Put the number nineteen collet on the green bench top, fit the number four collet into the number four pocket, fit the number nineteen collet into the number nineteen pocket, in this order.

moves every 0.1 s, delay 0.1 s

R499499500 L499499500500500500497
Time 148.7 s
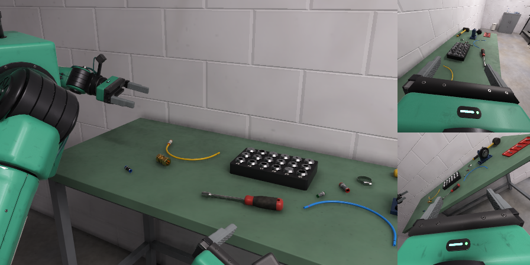C520 R525590359551520584573541446110e415617333 L454578538595521477474513404110e319564593

L504501499500499501500
L512503499500498502494
L526506499499496503500
L540510500499494505492
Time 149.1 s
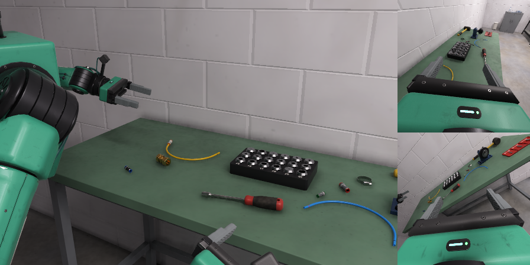C520 R524590359551520584573541446110e415617333 L460579538595524480477512403101e327568595

L548513499498493506500
L551513499498492506493
L551513499499492507500
L550513499499492507493
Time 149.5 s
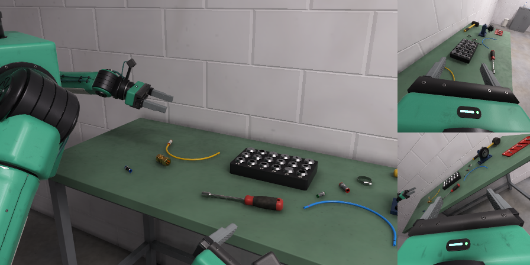C520 R525590359551520584573541446110e415617333 L479585539594531488485507401086e347577596

L551513499499492507500
L551513500499492506493
L550512500498492506500
L549513500498492507493
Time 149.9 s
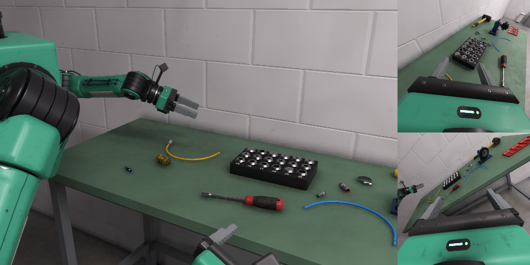C520 R525590359551520584573541446110e414617333 L502591539592540497495504400072e373582593

L550513500499492507500e552505479
L550514501499492506493
L550515501499491506500
L548516501499491506493
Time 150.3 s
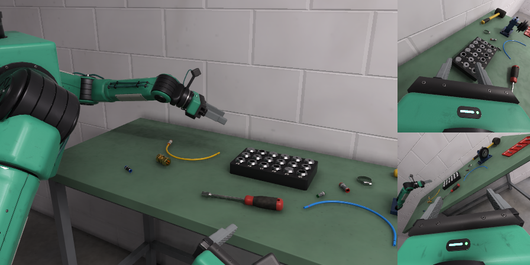C520 R525590359551520584573541446110e414617333 L524597539587549506506502400058e396584585

L548518501498492507500
L547520501498492506494
L543523501499492506500
R498499500 L537526502499493506500
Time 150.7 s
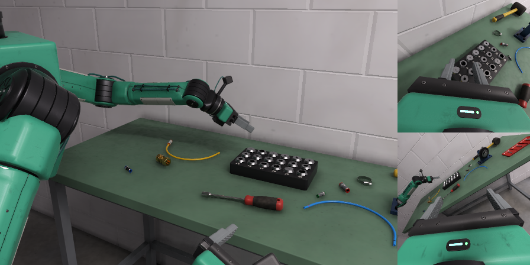C520 R525590359551520584573541446110e414617333 L545606540580558515518500402045e416582573

L526522502499495504500
L515517502500496502500
L505511502
L500506501
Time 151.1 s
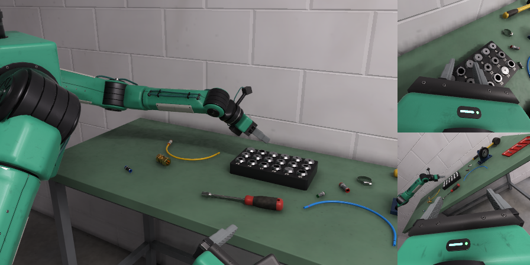C520 R525590359551520584573541446110e414617333 L556615540575563520525500403045e427582562

L499503501
hold
hold
hold
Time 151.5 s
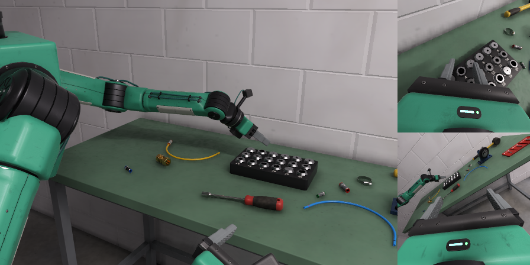C520 R525590359551520584573541446110e414617333 L556617540575563520525500403045e427583561

hold
hold
hold
L497498501
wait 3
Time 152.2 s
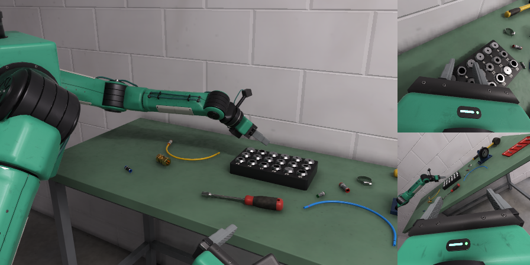C520 R525590359551520584573541446110e414617333 L556616541575563520525500403045e427583561

L498504500
L497510501
L497515501
L497515501
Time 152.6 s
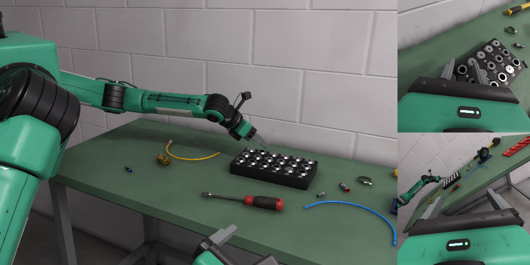C520 R525590359551520584573541446110e414617333 L555620541575563520525501403045e427584561

L498513500
L499510500
L499507500
L498504500
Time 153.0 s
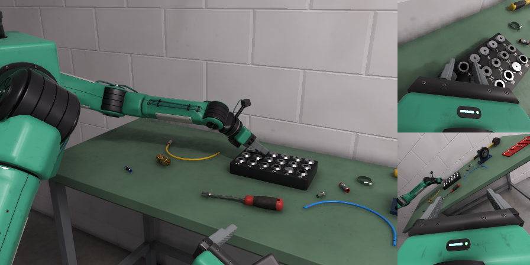C520 R525590359551520584573541446110e414617333 L555625541575563520525500403045e426587560

hold
hold
L499499501499500500460
L499499501499500500460
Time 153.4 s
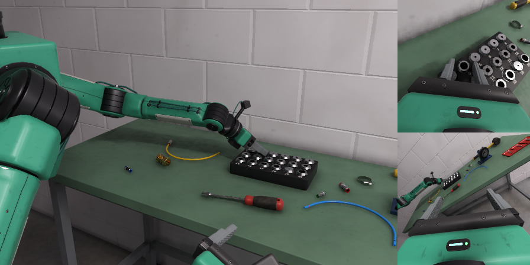C520 R525590359551520584573541446110e414617333 L555626541575563520525500403045e426588559

L499499500500500500460
L498499501501500500490
L498499501500500500490
L498499501500500500490
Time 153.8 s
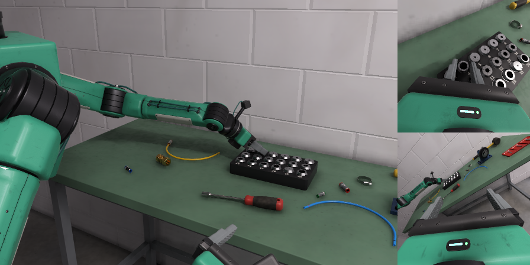C520 R525590359551520584573541446110e414617333 L555626541575563519525500403032e426588559

hold
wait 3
L498491501
L498480500
L497466495
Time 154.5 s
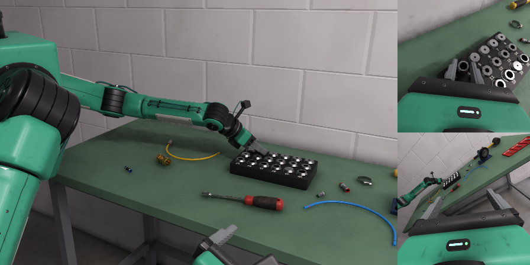C520 R525590359551520584573541446110e414617333 L555625541575563520525500403032e426587560

L494459486
L489467470
L484483456
L482494448
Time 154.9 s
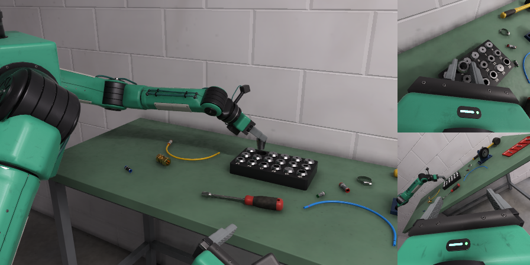C520 R525590359551520584573541446110e414617333 L553611534575563520525500403032e427582562

L481498448
L481500448e507513481
L482503451e507514479
L484514457499500499500e505515480
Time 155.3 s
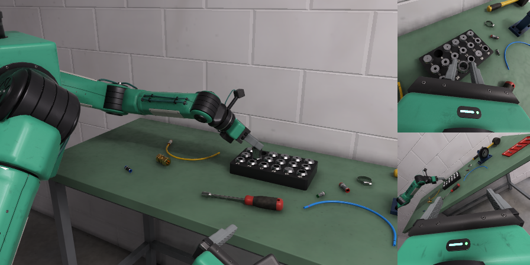C520 R525590359551520584573541446110e414617333 L546610512575563520525501403032e430586556

L487525465
L492531481
L496528493
L498521499
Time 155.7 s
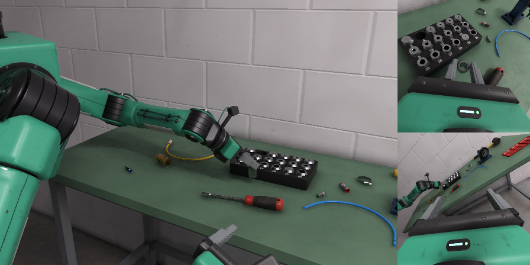C520 R525590358551520584573541446110e414617333 L541620497575563519525500403032e431593548

L498513500
L498506500
L498505500
hold
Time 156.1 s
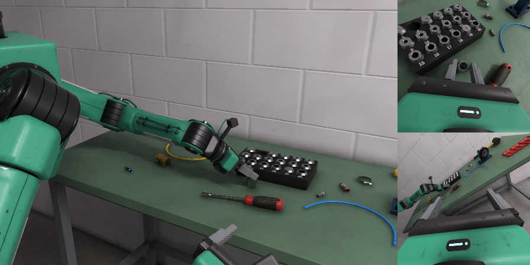C520 R525590359551520584573541446110e414617333 L541627497575563519525500403032e430596547

hold
L499502501500500501515
L499502501500500501512
hold
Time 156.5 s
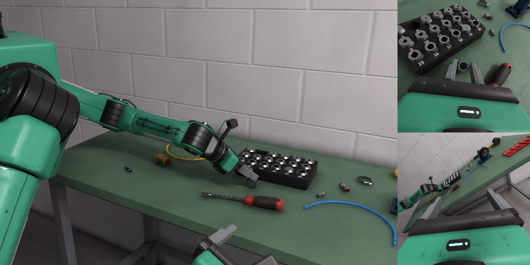C520 R525590359551520584573541446110e414617333 L541627497576563519525500403033e430596547

hold
hold
hold
L498490500
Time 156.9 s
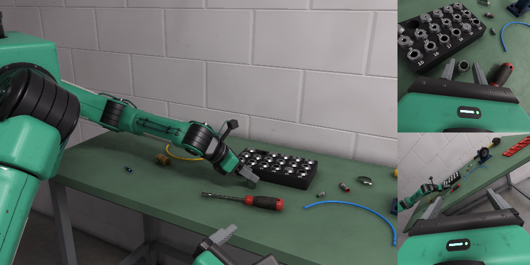C520 R525590359551520584573541446110e414617333 L541628497575563519525500403044e430596547

L501481500
L511473503
L523469507
L537477512
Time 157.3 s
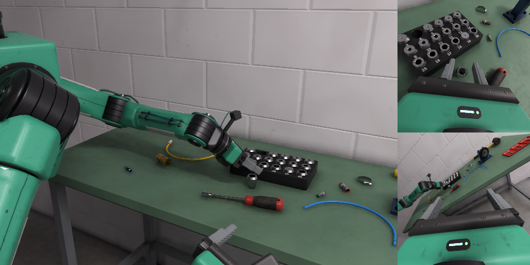C520 R525590359551520584573541446110e414617333 L544620498575563519525500403044e432592547

L545490514
L546498514
L543502512
L530505509
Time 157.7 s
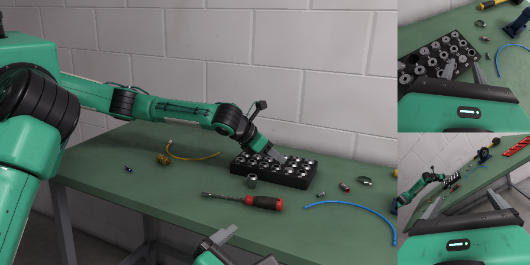C520 R525590359551520584573541446110e414617333 L564616504575563519525500403044e440584540

L516507506500501499500
L506506503
L500504502
L498502500
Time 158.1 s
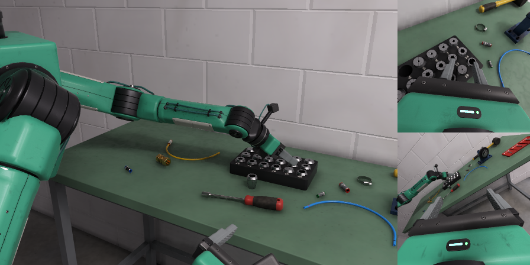C520 R525590359551520584573541446110e414617333 L571619506575563519524500403044e444581533

L499501500
L499500500
hold
hold
L499506500
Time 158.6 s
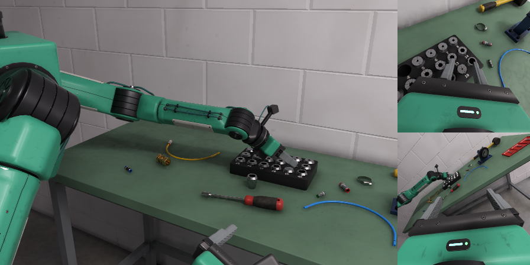C520 R525590359551520584573541446110e414617333 L571620506576563519524500403044e444582532

L499513500
L499514500
L499511500
L498507500
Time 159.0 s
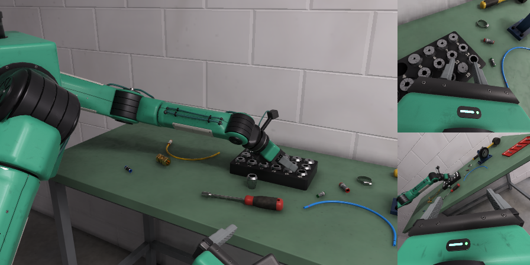C520 R525590359551520584573541446110e414617333 L571625506576563519524500403044e444584531

L498503500
hold
L499502501
L499502501501500501460
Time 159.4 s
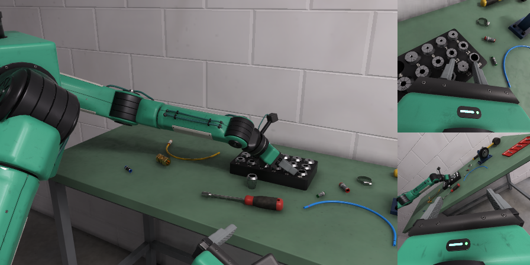C520 R525590359551520584573541446110e414617333 L571626506576562519524499403044e443585530

L499501501501500501460
L499502501500500500462
L499502500500500500500
hold
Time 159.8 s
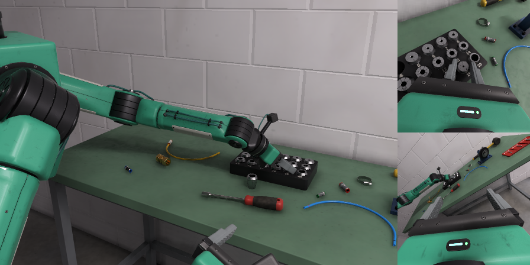C520 R525590359551520584573541446110e414617333 L571626506576562519524500403032e444584530

hold
L499494500
L498484501
L497468505
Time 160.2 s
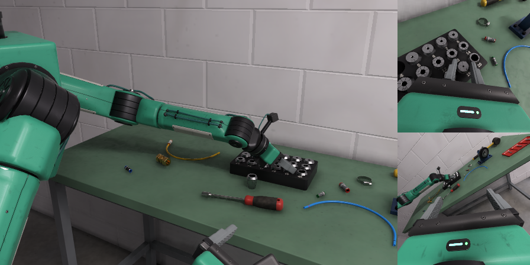C520 R525591359551520584573541446110e414617333 L571625506575563519524500403032e444584530

L493460511
L487468526
L482482541
L480494549
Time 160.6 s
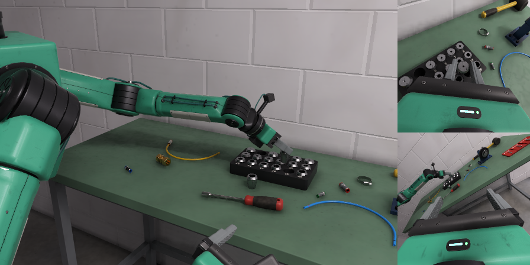C520 R525590358551520584573541446110e414617333 L567612513575563519524500403032e442580539

L479498550
L480500546
L481501541
L486503531
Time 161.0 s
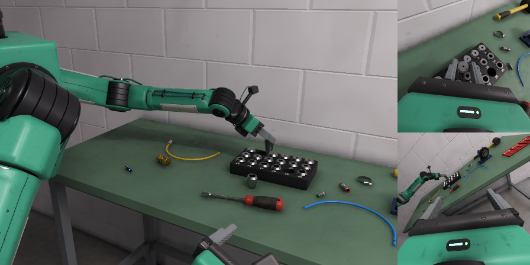C520 R525590359551520584573541446110e414617333 L559612534576563519524500403032e432581556

L491505518
L495505508
L498503502
L499501500
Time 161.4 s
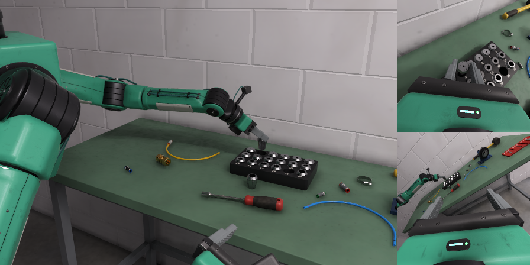C520 R525590359551520584573541446110e414617333 L556614541576563519524500403032e427582562

hold
L498499500
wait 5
L499498500
hold
hold
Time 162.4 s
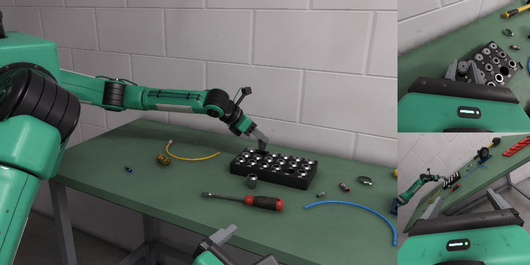C520 R525590359551520584573541446110e414617333 L556615541576563519524500403032e427583562

hold
L499506499
L499514499
L498520499
L498520500
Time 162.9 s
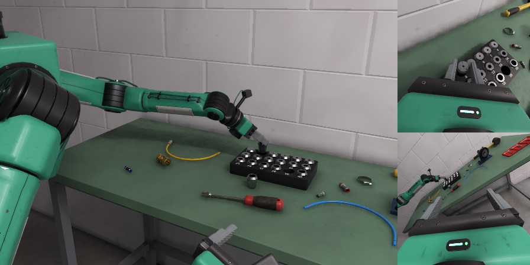C520 R525590359551520584573541446110e414617333 L556618540576563519524500403032e427584561

L498516500
L498509500
L498505500
L499503500
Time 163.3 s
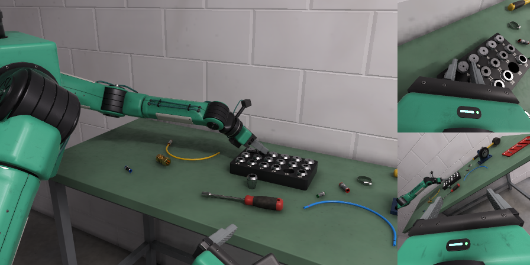C520 R525590359551520584573541446110e414617333 L556625540576563519524500403032e426587559

hold
hold
L499500500499500500515
L499500500499500500512
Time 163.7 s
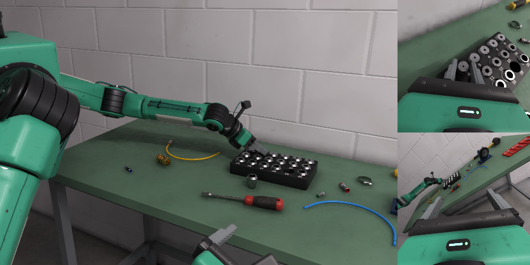C520 R525590359551520584573541446110e414617333 L556626540576562519524500403032e426588559

hold
hold
hold
hold
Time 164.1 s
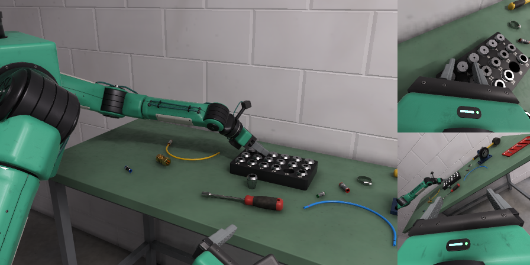C520 R525590358551520584573541446110e414617333 L556626540576563519524499403044e426588559

L498492501
L498483498
L494474485
L488473469
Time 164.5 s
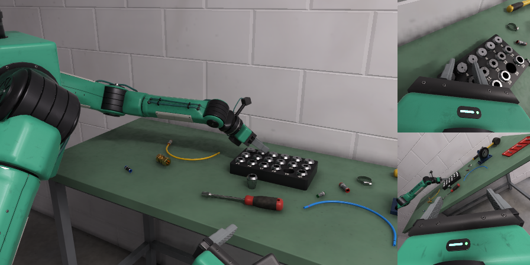C520 R525590359551520584573541446110e414617333 L556622539576563519524500403044e426586560

L483482457
L481493451e505509487
L480498448e506512483
L481499449
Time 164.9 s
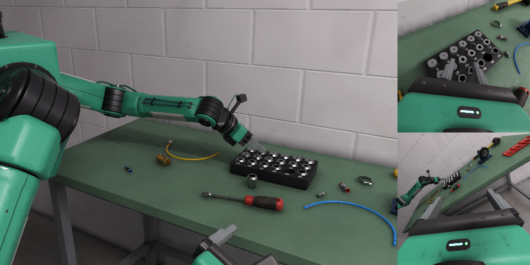C520 R525590359551520584573541446110e414617333 L549616520576563519524500403044e427587558

L481501450
L482503454
L487506467
L492508482
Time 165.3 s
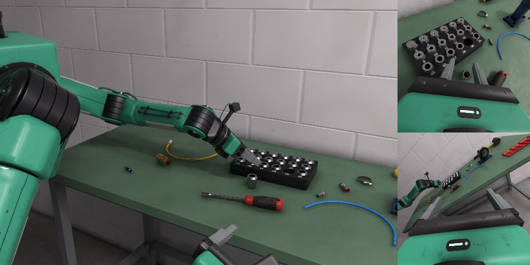C520 R525590359551520584573541446110e414617333 L542617499575563519524500403044e430591551

L496507493
L498505498
hold
L498501500
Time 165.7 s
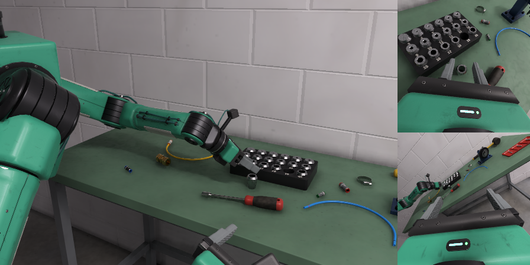C520 R525590359551520584573541446110e414617333 L541620497575563519524500403044e431593548

hold
hold
hold
L500505501
L500511502
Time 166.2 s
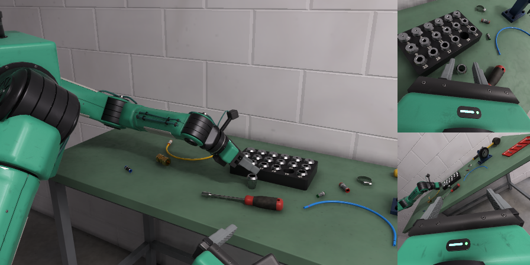C520 R525590359551520584573541446110e414617333 L541621496575563519524500403044e431594548

L500513501
L499510501
L498507500
L498503500
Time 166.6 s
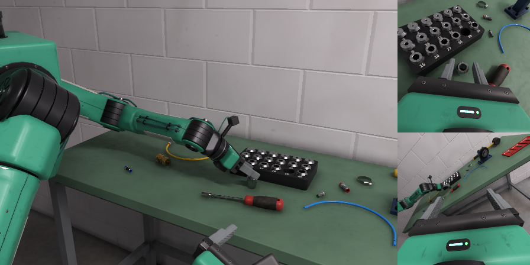C520 R525590359551520584573541446110e414617333 L541626497575563519524500403044e430596547

L499501500
hold
L499499500500500500460
L498498500500500500460
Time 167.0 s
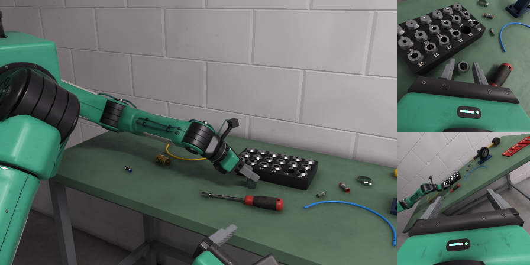C520 R525590359551520584573541446110e414617333 L541627497575563519524500403044e430596547

L498498500500500500460
L499499501500500500490
L499499501500500499490
L499499500500500499490
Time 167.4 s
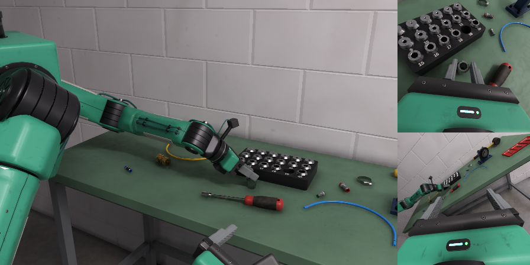C520 R525590359551520584573541446110e414617333 L541627497575563519524500403032e430596547

hold
hold
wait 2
L499490500
L500479501
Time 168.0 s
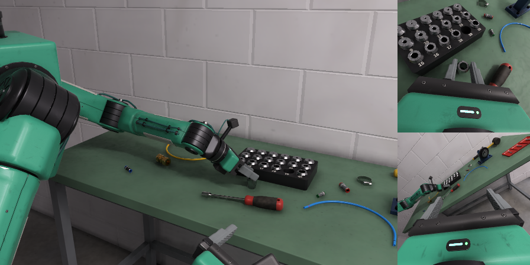C520 R525590359551520584573541446110e414617333 L541627497576563519524500403032e429596547

L507465503
L516459505
L532468509
L545483514
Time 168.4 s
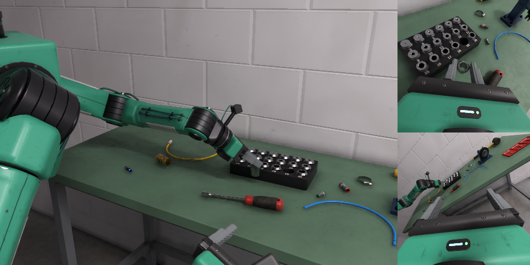C520 R525590359551520584573541446110e414617333 L545615498576563519524500403032e433590547

L550494515
L546499514
L533502511
L519503507
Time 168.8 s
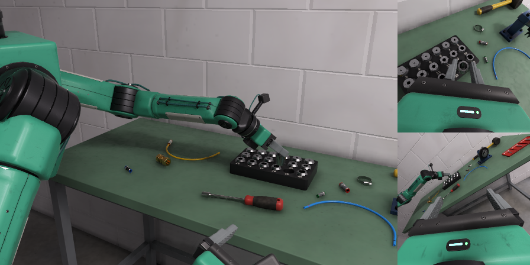C520 R525590359551520584573541446110e414617333 L566611504575563519524500403032e442581538

L507504504501500500500
L501504501
L499502501
L498501500
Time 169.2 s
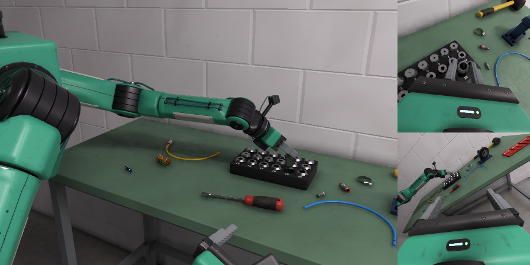C520 R525590359551520584573541446110e414617333 L571613506575563519524500403032e445579533

L498500500
hold
hold
hold
L498508499
